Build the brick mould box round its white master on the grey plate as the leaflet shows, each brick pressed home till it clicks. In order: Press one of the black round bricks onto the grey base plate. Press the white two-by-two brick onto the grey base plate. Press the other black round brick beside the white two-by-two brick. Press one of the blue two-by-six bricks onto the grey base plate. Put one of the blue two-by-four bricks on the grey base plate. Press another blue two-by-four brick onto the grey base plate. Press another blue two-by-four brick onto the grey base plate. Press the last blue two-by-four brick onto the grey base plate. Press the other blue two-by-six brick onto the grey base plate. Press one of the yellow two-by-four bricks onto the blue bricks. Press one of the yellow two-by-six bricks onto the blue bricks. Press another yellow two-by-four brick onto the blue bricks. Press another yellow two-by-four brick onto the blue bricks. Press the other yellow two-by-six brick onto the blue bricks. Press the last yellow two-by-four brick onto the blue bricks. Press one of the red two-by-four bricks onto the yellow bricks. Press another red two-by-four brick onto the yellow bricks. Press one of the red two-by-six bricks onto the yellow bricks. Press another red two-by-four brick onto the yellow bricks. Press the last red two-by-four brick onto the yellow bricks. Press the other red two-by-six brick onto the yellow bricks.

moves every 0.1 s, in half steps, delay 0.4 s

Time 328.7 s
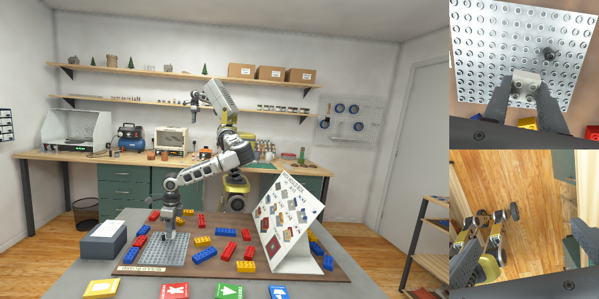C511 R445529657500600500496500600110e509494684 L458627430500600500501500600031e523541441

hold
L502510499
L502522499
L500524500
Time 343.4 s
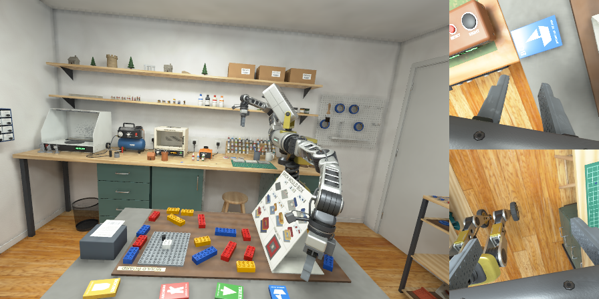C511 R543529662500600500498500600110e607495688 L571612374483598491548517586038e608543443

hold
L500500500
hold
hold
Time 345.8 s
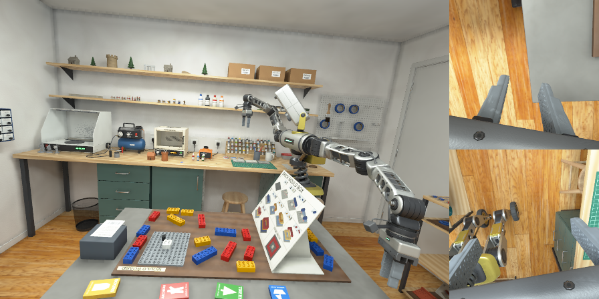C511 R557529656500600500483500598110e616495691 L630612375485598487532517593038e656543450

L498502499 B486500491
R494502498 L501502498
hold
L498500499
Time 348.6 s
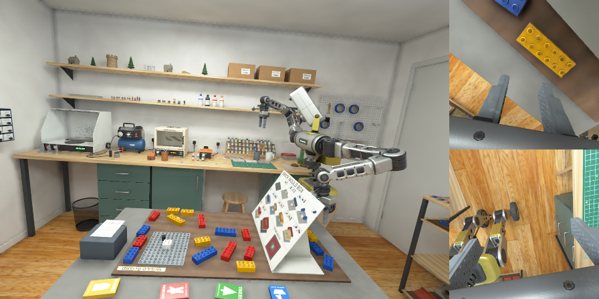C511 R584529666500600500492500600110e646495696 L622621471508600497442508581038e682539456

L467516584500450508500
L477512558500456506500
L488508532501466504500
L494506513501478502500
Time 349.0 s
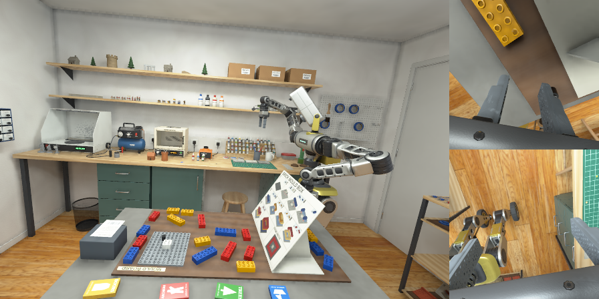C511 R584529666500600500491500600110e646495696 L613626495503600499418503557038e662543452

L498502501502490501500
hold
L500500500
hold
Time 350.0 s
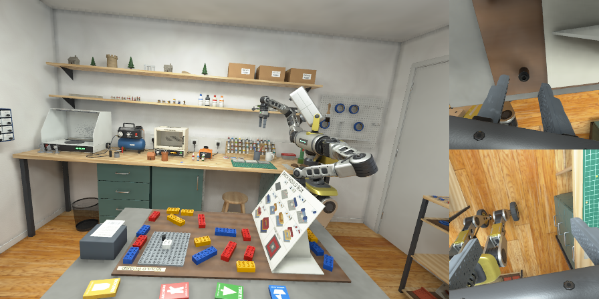C511 R584529666500600500491500600110e646495696 L610628504500600500405500533038e652546452

L500514500
L502506501
hold
L500500500500500500463
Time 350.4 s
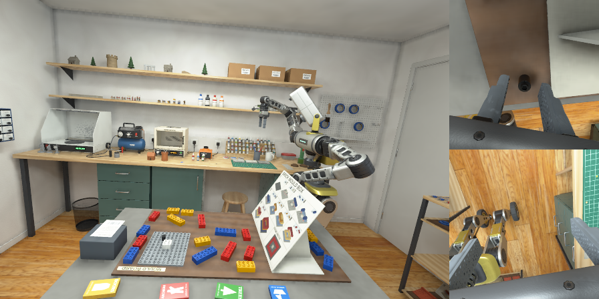C511 R584529666500600500491500600110e646495696 L610636504500600500405500532038e648547453

hold
hold
hold
hold
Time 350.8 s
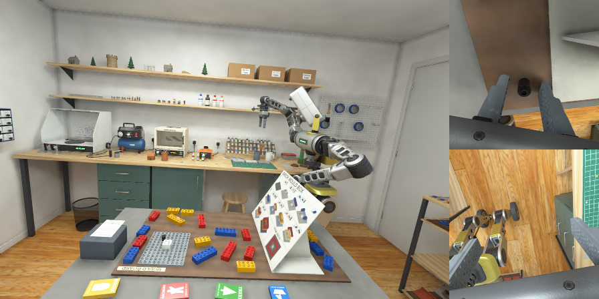C511 R584529666500600500491500600110e646495696 L610637504500600500405500532038e647547453

hold
L500478500
L501458496
L507458477504500495500
L514468452509500490500
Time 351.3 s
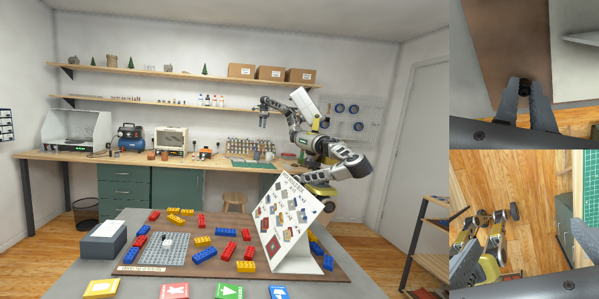C511 R584529666500600500491500600110e646495696 L610637504500600500405500532015e647547453

L525476424512500487500
L533478401515498484500
L539478390516498482500
L539476389514498481500
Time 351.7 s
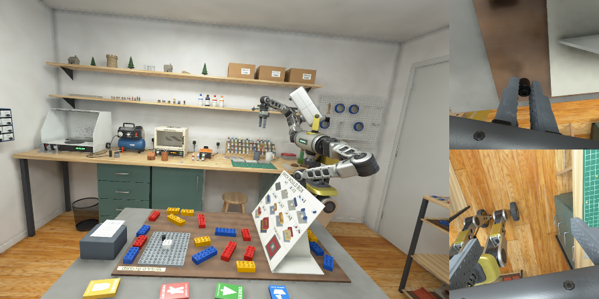C511 R584529666500600500491500600110e646495696 L611629498504600503405502532015e658544452

L539474389513498483500e543498509
L541472391513498485500e531502507
L544466392510500488500e523502507
L544462392507500492500e517498505
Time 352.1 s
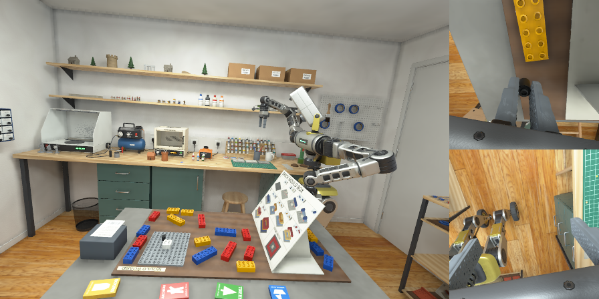C511 R584529666500600500491500600110e646495696 L619624475516598515405511531015e675540454

L544464392e513498504
L545466390500500500500e512500503
L546474388494500507500e511500505
L542486385490502512500e510500503
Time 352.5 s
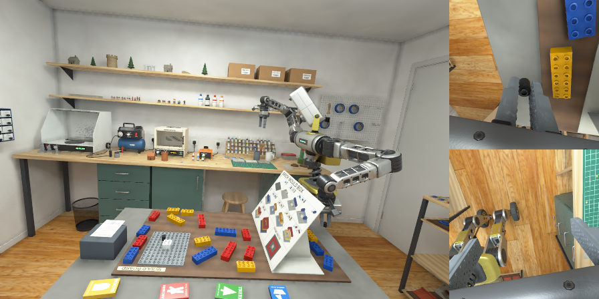C511 R584529666500600500491500600110e646495696 L629616451524594524406517530015e681541456

L540498380485504516500e502502501
L536506379482504520500e495504496
L536508379484502518500e479506492
Re500502500 L534508385485500516500e460510488
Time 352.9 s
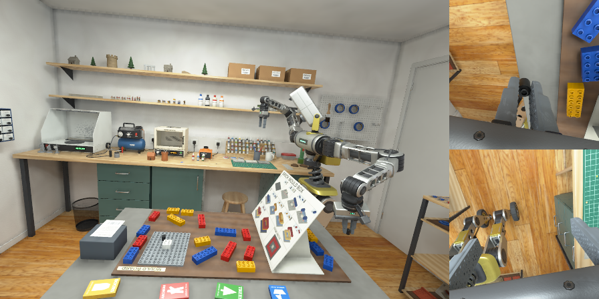C511 R584529666500600500492500600110e646495696 L639610426520596522405513530015e683540457

L527506402488500511500
L521502423
L512498451496502501500
L504496472
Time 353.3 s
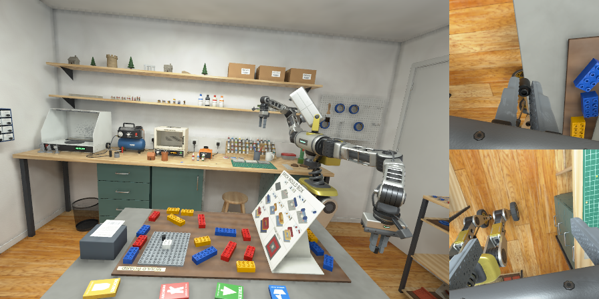C511 R584529666500600500491500600110e646495696 L647611400506599512405502530015e679542455

L502498486
hold
hold
hold
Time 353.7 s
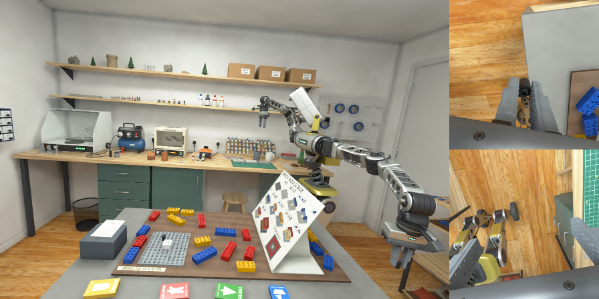C511 R584529666500600500491500600110e646495696 L650611388503600509405501530015e666543452

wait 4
B502500500
B507500499
B514500499
B522500498
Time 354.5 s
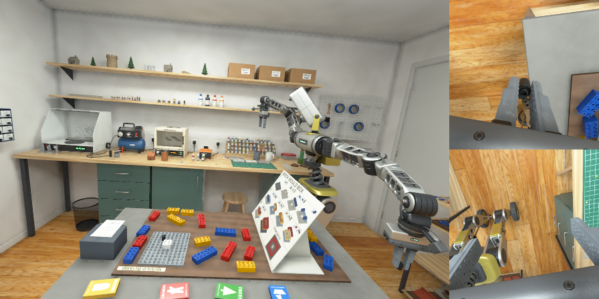C511 R584529666500600500491500600110e646495696 L650611388504600508405501530015e664543452

B529500497
L498502501 B535500496
B541500496
B547500495
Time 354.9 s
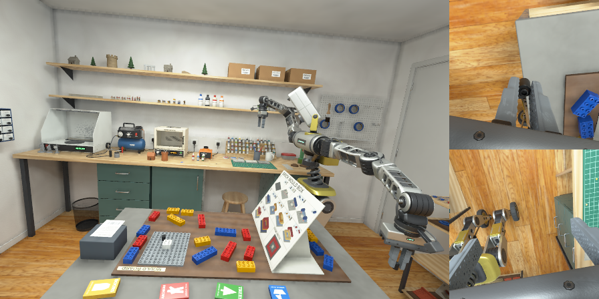C511 R579529666500600500492500600110e640495695 L644611387504600508405501531015e658543452

B553500495
L498500499 B557499494
B561499494
B564500494
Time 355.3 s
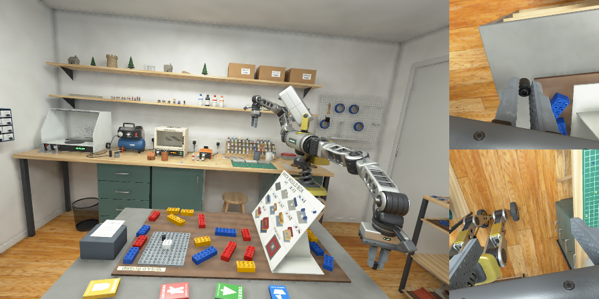C511 R562529665500600500493500600110e624495694 L623611386504600508405501532015e639543450

B567500493
B569500493
B570499493
B570499493
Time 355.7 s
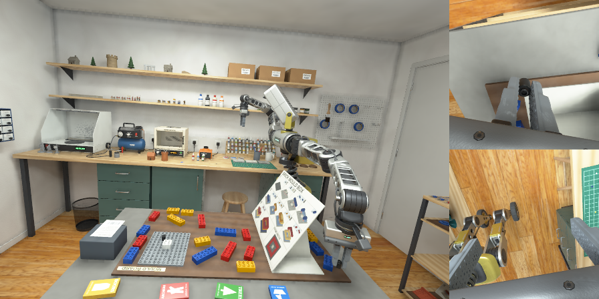C511 R536529665500600500495500600110e599495693 L593611385504600508406501534015e609543449

B569499493
B568500493
B566500493
B563500493
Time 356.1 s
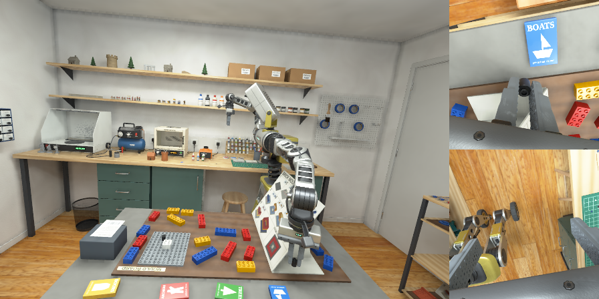C511 R507529666500600500497500600110e570495692 L557611384504600508407501536015e575543448

B560500494
L502498501499500502500 B556500495
B551499495
B546499495
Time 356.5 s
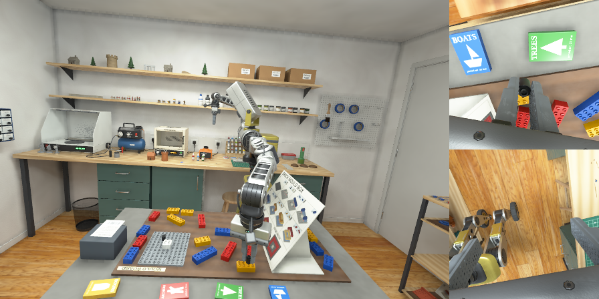C511 R479529667500600500499500600110e543495692 L523611384505600508407501538015e543543448

L502500501 B540500496
B534500497
B527500497
B520500498
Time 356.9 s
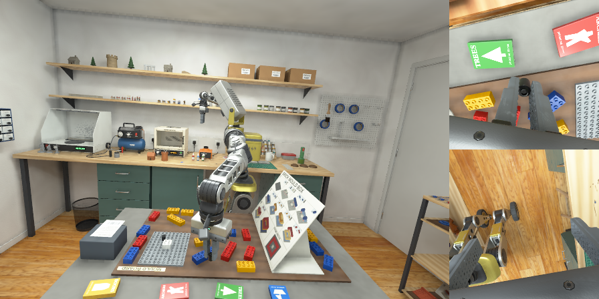C511 R457529668500600500501500600110e522495692 L497611385504600508408501539015e518543448

B513500499
hold
hold
hold
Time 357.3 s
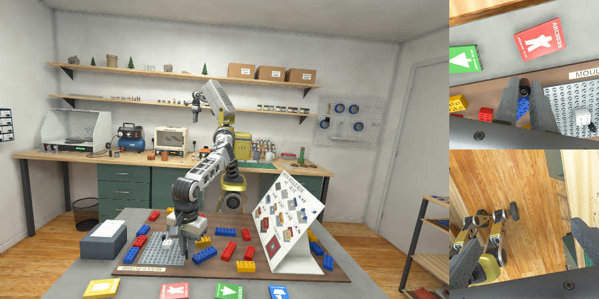C511 R445529669500600500502500600110e510495692 L482611386504600508408501540015e504543448

L500500500
hold
hold
hold
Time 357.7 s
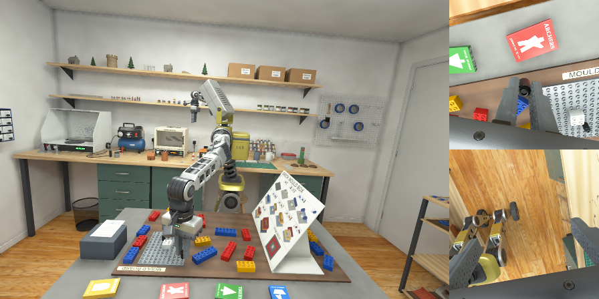C511 R444529669500600500502500600110e509495692 L482611386504600508408500540015e503543448

L494506515500506500500
L485514531498516501500
L475516549497526503500
L466520565497534503500
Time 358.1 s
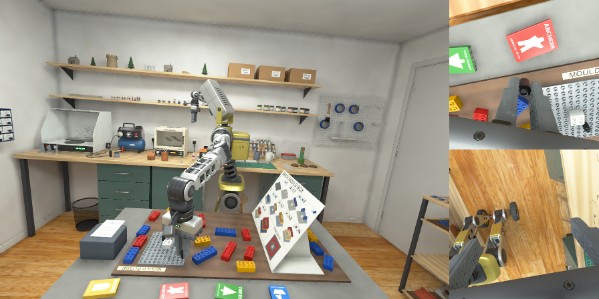C511 R444529669500600500502500600110e509495692 L481611386504600508408500540015e503543448

L458528577496538505500
L454534584496540505500
L456536585496540505500e528500504
L459536582499536504500e516504503
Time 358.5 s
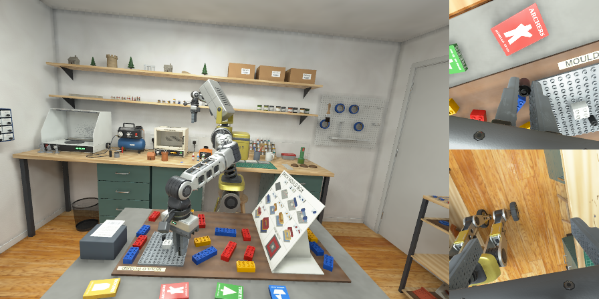C511 R444529669500600500502500600110e509495692 L476615396504600505417500556015e516542449

L467536561499528504500e504502499
L480534538499522504500e497500497
L490524518499514502500e494500498
L496514505499508502500e497502497
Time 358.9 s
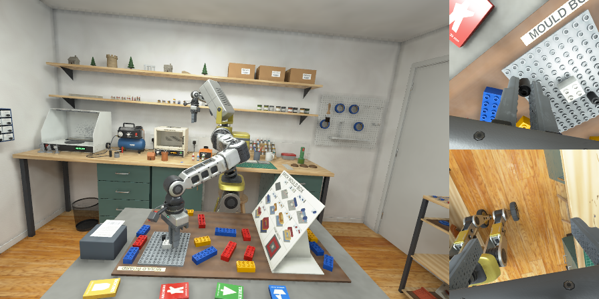C511 R444529669500600500502500600110e509495692 L467623414501600501437500578015e522542451

Le498502499
L500502500
hold
hold
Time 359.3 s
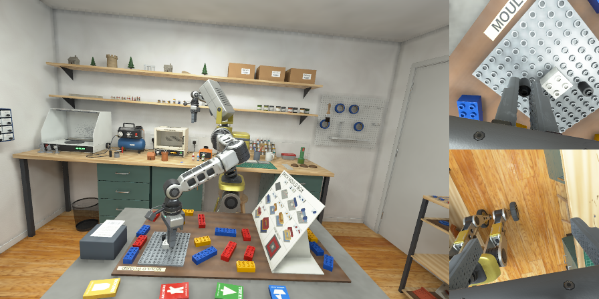C511 R444529669500600500502500600110e509495692 L464628419499600500447500585015e521542450

hold
hold
hold
L502500501
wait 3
L500510500
L500522500501500498500
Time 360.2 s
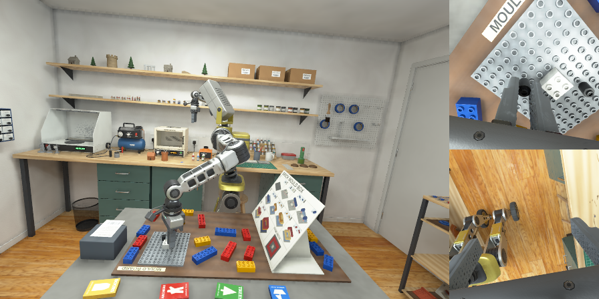C511 R444529669500600500502500600110e509495692 L464629419499600500447500585015e521542450

L498526499
L499524498
L501516498
L502510501
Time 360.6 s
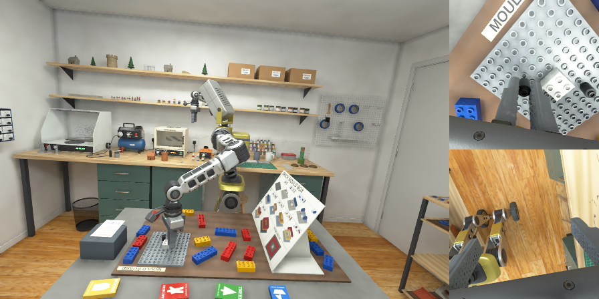C511 R444529669500600500502500600110e509495692 L464631419500600500447500585015e520542450

hold
L502504501
L501504502
hold
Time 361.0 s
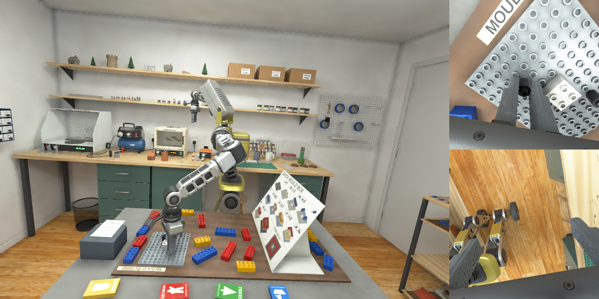C511 R444529669500600500502500600110e509495692 L464635419500600500447500585015e518542450

L499504502
L498502501
L496502499
L497502497
L501500496
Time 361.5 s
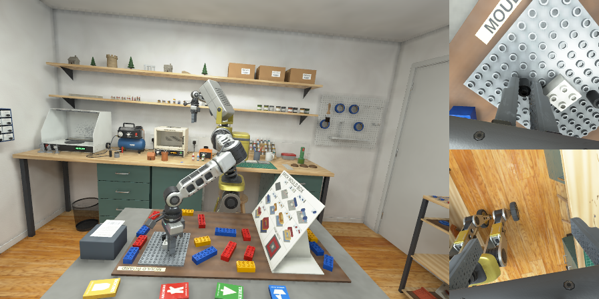C511 R444529669500600500502500600110e509495692 L464635419500600500447500585015e518542450

L503502497
hold
L501504502
L499506502
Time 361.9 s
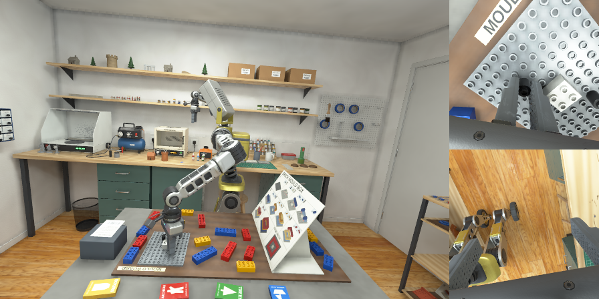C511 R444529669500600500502500600110e509495692 L464635419500600500447500585015e517542449

L499506502
L500504500
L500504500
hold
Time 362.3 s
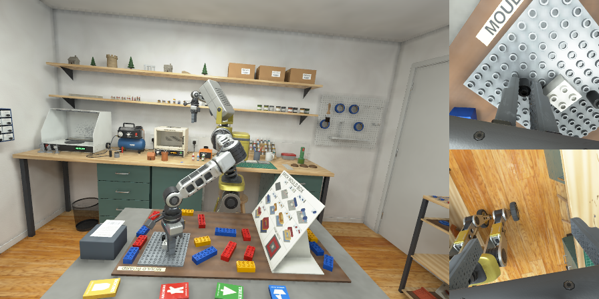C511 R444529669500600500502500600110e509495692 L464635419500600500447500585015e517542449

hold
L500506500
L500510500
L500512500
hold
L500510500
L500506500
